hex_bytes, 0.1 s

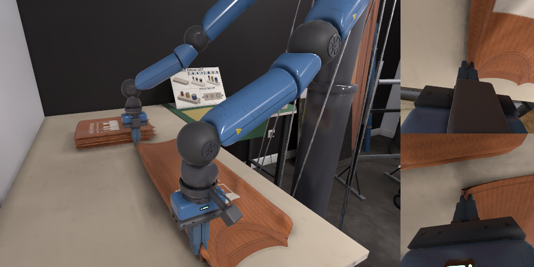R -270 376 905, 0 100 0, 90 0 44, 4. L -3 375 360, 0 100 0, 90 0 44, 5. Base. Camera 1214, 0 35 94, 100 0 0

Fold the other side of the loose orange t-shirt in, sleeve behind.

8077FA7F9800800800FD47F67F37F6800800800EDB800800800
